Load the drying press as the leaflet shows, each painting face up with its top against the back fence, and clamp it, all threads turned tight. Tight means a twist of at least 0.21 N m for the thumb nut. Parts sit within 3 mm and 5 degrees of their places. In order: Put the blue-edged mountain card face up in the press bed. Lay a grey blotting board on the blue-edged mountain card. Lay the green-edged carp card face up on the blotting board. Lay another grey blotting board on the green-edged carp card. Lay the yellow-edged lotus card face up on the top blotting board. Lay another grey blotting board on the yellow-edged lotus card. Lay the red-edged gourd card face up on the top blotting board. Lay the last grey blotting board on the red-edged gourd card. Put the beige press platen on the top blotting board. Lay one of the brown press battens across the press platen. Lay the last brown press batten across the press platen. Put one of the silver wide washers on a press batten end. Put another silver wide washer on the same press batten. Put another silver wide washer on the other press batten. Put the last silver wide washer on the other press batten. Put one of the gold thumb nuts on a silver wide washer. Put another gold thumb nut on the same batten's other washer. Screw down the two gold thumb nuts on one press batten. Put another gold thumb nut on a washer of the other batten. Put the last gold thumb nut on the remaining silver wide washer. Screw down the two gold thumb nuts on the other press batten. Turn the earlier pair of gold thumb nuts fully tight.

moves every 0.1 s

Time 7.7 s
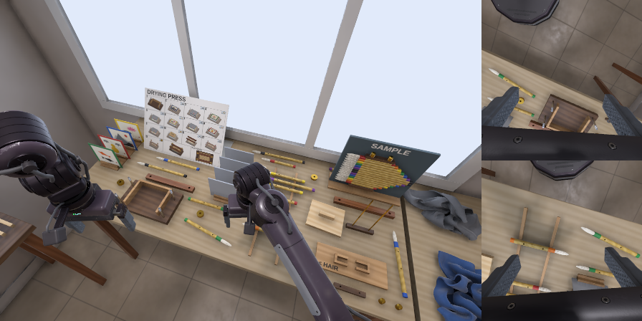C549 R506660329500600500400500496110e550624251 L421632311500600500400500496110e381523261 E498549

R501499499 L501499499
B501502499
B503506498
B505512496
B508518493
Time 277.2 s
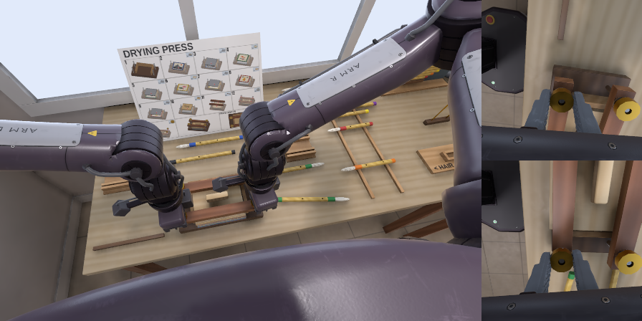C559 R510647307500600500479500598027e570537322 L462648296501600500484500599029e397547284 E488559

R500499500500558500500 L500499499500558500500
R500499500500558500500 L500499499500558500500e507488504
R500499500500558500500e504511499 L500499499500558500500
R500499500500558500500 L500499499501558500500
R500499500500558500500 L500499499501558500500e506488503
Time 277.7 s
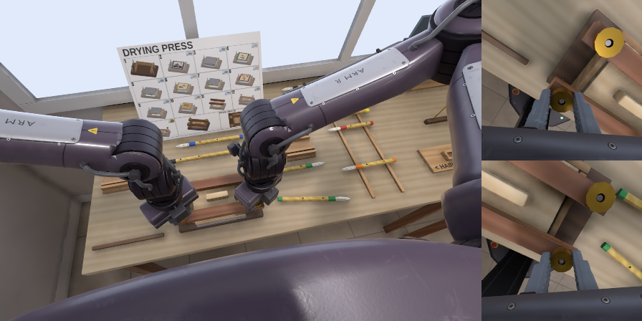C559 R510646306500600500578500562027e574543322 L462646296501600500582500558029e399540285 E488559

R500499500500558500500 L500499499500558500500
R500499500500558500500 L500499499500558500500
R500499500500558500500e502509499 L500499499500558500500e510487504
R500499500500558500500 L500499499501558500500
R500499500500558500500 L500499499501557500500e500498500
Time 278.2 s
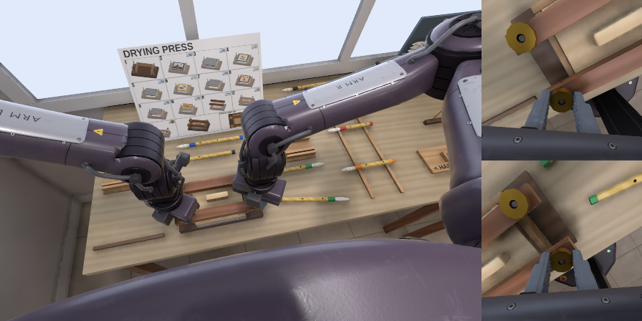C559 R510647307500600500590500457027e576549321 L462647296500600500588500452029e404533287 E488559

R500499500500558500500e499499500 L500499499500558500500
R500499500500558499500e497496501 L500499499500558500500e500502500
R499499499500558500500 L500500499500558500500
R498499499500558500500e499500500 L500500499500558500500e499502500
R499499499500555500500e498496501 L500500499500554500500
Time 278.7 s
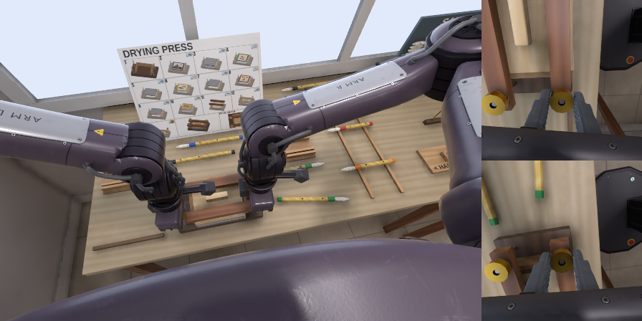C559 R510647307500600500502500400029e576550321 L462647296500600500497500400029e403534287 E488559

R499499500500534500500 L499500499499533500500e499501500
L499499499500512500500
R500500500500502500500
hold
L500499499500503500500
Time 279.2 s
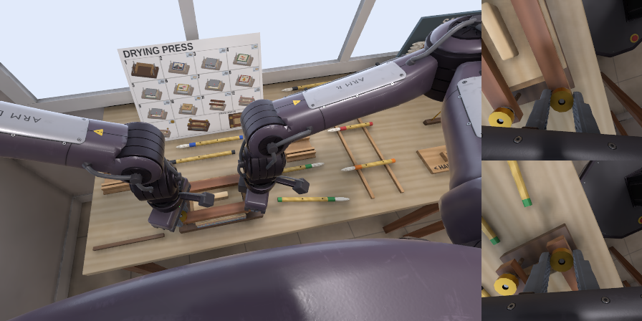C559 R510647307500600500483500402029e576550321 L462647297500600500477500403028e403534287 E488559

L500500499500515500500
L500500499500526500500e503499501
L500499499500519500500
L500499499500507500500
hold
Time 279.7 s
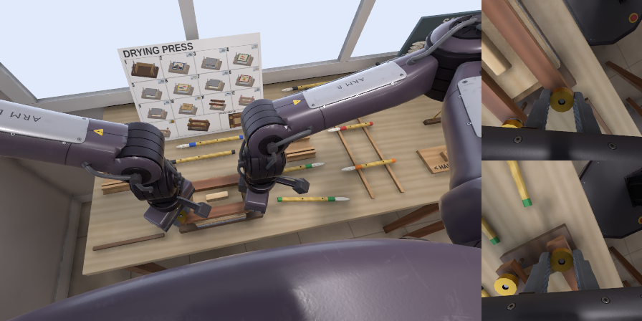C559 R510647307500600500482500402029e577550321 L462647297500600500454500411029e404533287 E488559

hold
R500500500500500500510 L500499499500500500510
hold
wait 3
R500499498
R500496498500493500500 L500497498500494500500
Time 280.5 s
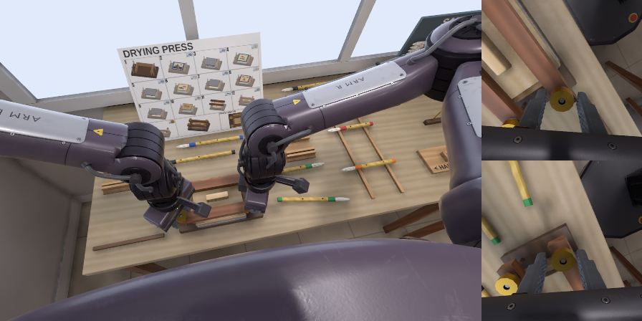C559 R510647307500600500482500402039e577550321 L462647296500600500453500411039e404533287 E488559

R500491498500481500500e498490501 L500491498500482500500
R500486499500467500500e497486501 L500486499500467500500
R500484500500453500500e498482500 L501484500500454500500
R499488503500446500500 L500489502500446500500
R498495508500444500500 L498495506500443500500
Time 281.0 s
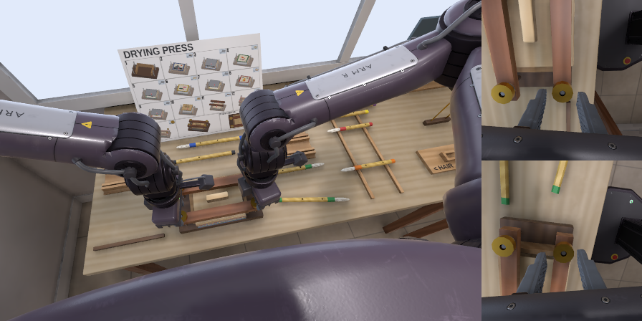C559 R510641308500600500550500414039e576543322 L462642297500600500521500402039e400534285 E488559

R497498513500443500500 L497498511500443500500
R497499517500443500500e494488500 L497499513500443500500
R497499518500443500500e493486500 L498499514500443500500
R496499518500443501500e493487500 L498499514500443500500
R496499518500443501500e492488500 L497499515500443501500
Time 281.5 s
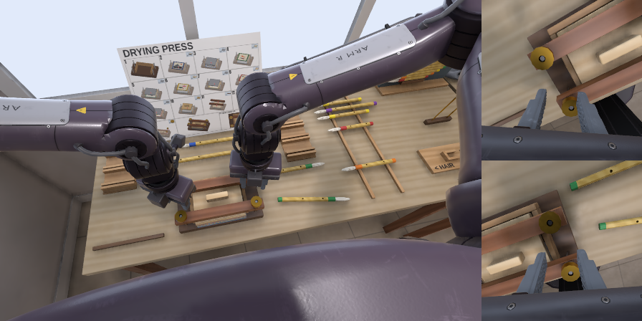C559 R508640317500600499600500505039e573536321 L461640304501600500597499474039e397540283 E488559

R496499518501442500500e490487500 L497500515500443501500
R497499518501442500500e489488500 L497500514500443500500
R497499516500443500500e490488500 L497499514501443500500
R497500512500443500500e489487499 L497499514501443500500
R499501506500443500500 L498499513500443500500e504499503
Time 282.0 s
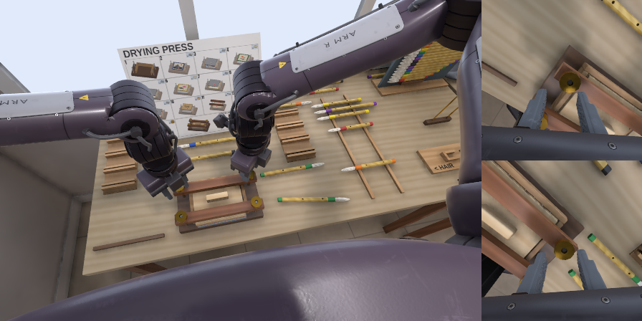C559 R506640326500600500541500591039e567528321 L459640313501600500567500574039e397545283 E488559

R500505502500443500500 L498499510500443500500e504497503
R500513501500443501500e494506503 L499499507500443500500e502503501
R500515499500450500500e499517505 L499505503500443500500e502502503
R501511499500462500500e500513503 L500512501500443500500e504506504
R501505499500476500500e500506501 L501514499500448500500
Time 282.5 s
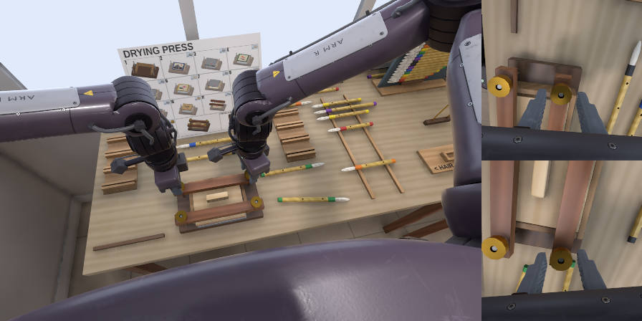C559 R506646327500600500448500585039e564530322 L458643317500600500464500593039e398545284 E488559

R500501499 L500512498500456500500
R500499499500498500500 L500507499500469500500
L500503499500486500500
R500500499500501500479 L500500499500497500479
hold
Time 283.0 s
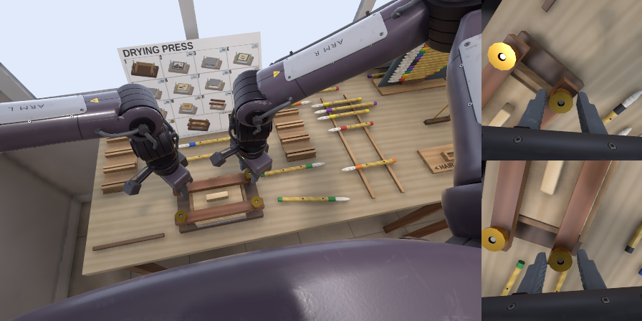C559 R506646327500600500441500581039e564531322 L458647317500600500425500566039e398550284 E488559

hold
L501499499
hold
R500499500
hold
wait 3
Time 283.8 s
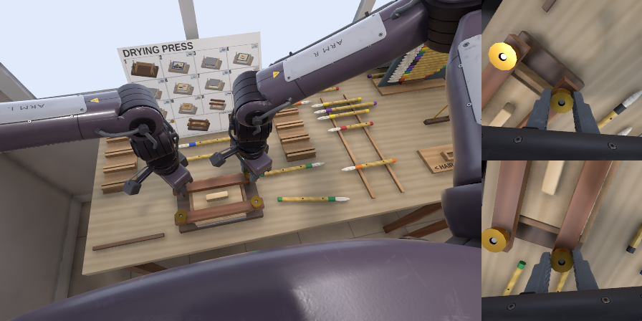C559 R506646327501600500441501581027e564531322 L458647317500600500425500566027e398550284 E488559

R500499500501522500500 L500499500500523500500
R500499500501545500500 L500499500500545500500e504491503
R500499500501553501500 L500499499501552500500
R500499500501553501500 L500499499501553500500e505489503
R500499500500553500500 L500499499500553500500
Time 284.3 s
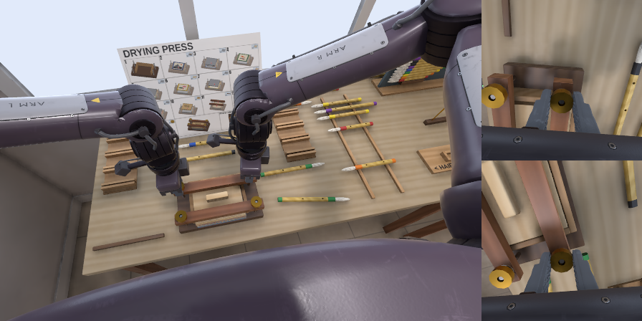C559 R506646327500600500502500600027e568537322 L458647317501600500480500598027e399546285 E488559

R500499500500553500500 L500499499500554500500
R500499500501554500500e504511500 L500499499500554500500e508487505
R500499500501554500500 L500499498500553500500
R500499500500553500500 L500499498500553500500
R500499499500553500500 L500499498500554500500e509487504
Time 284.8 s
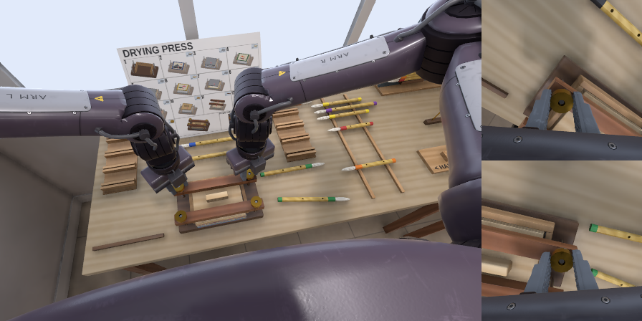C559 R506646327500600499591500542027e571544322 L458647317500600500580500560027e402539287 E488559

R500499499501553500500 L500499498500553500500
R500499499501553500500e502511501 L500499498500553500500
R500499499500554500500 L500500498500554500500
R499499499500554500500 L499500498500554500500
R499499499500554500500e500509500 L499500498500554500500e503496501
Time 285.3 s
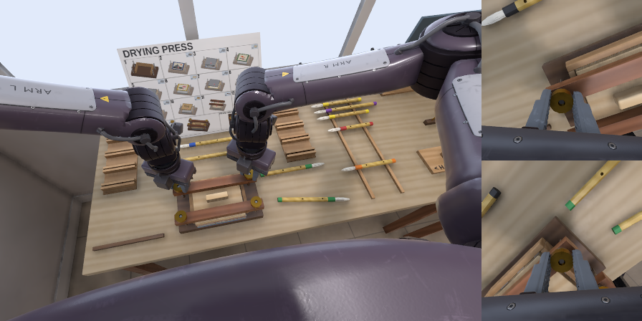C559 R506647327500600500583500445027e574550322 L458647317500600500593500463028e406532288 E488559

R499499499500555500500e497498501 L499500498500554500500
R499499499500555500500 L499499499500554500500e499500500
R499499499500554500500e499504500 L500499499500555500500
R499500500500554500500e498499501 L500500499500554500500e500502501
R500500500500550500500 L500500499500550500500
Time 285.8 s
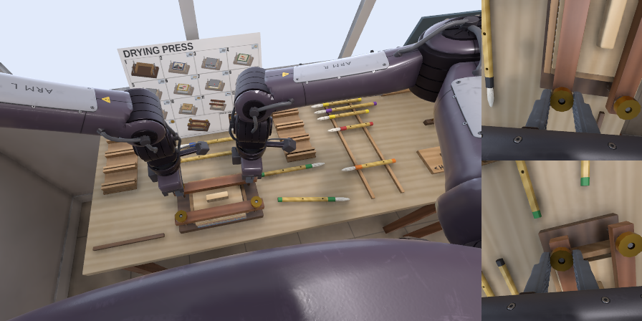C559 R506647327500600500495500400029e574551322 L458647317499600500517500401028e407532289 E488559

R500500500500531500500 L500500499500531500500
R501500499500511500500 L501499499500511500500
hold
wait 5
R501500499500500500517 L502499499500501500517
hold
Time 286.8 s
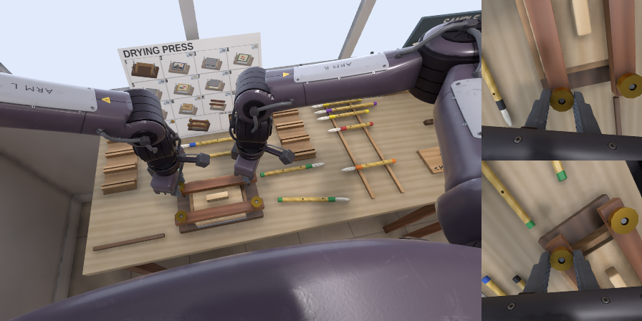C559 R506647327500600500468500405029e575552322 L458647317499600500489500401029e408531289 E488559

hold
hold
hold
L500499499
R501491499e497488502 L498491498
